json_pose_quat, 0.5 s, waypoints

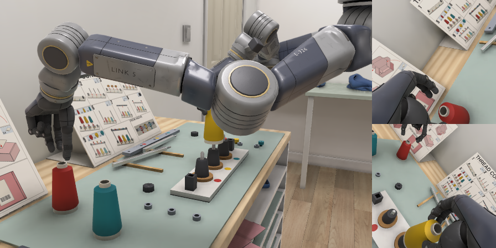R 425 110 179, 0 0 -100, 92 39 0, 35, tips 15 22 124, 24 71 126, 6 72 125, -10 43 56, -22 42 51. L 637 445 141, 0 0 -100, -89 45 0, 52, tips 15 -13 125, 24 -80 126, 7 -81 126, -10 -40 66, -22 -39 60. Base. Camera 117 961 372, 40 -88 -25, -91 -42 0
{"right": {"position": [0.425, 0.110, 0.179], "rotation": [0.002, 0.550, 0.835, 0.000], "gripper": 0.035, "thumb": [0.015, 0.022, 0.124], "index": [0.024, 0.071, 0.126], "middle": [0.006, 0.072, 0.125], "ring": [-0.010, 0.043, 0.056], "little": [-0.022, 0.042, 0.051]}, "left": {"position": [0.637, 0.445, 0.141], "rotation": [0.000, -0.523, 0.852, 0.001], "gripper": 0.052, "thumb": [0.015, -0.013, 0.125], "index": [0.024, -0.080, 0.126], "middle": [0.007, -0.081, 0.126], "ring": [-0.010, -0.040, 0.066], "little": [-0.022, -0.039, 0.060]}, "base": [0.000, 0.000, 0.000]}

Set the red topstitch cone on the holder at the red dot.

{"right": {"position": [0.425, 0.110, 0.171], "rotation": [-0.005, 0.550, 0.835, 0.004], "gripper": 0.020, "thumb": [0.017, 0.036, 0.121], "index": [0.022, 0.063, 0.124], "middle": [0.006, 0.065, 0.123], "ring": [-0.011, 0.042, 0.056]}, "left": {"position": [0.635, 0.446, 0.115], "rotation": [-0.001, -0.527, 0.850, 0.001], "index": [0.024, -0.081, 0.126], "little": [-0.021, -0.039, 0.060]}}
